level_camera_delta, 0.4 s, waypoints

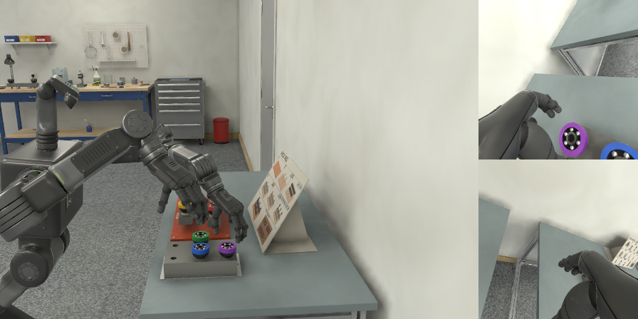R -136 386 951, 0 100 0, 92 0 -40, 96, tips 15 -12 123, 21 106 124, 4 106 125, -13 107 122, -28 104 102. L -40 575 1239, 0 100 1, -82 -1 58, 74, tips 15 -2 125, 24 -91 126, 6 -91 126, -10 -40 66, -21 -39 60. Base. Camera 706, 0 26 97, 100 1 0

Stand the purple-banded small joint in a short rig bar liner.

R500500500 L500535502499500499499t500499500i500500500m500502500r500500500l500500499 B500500500
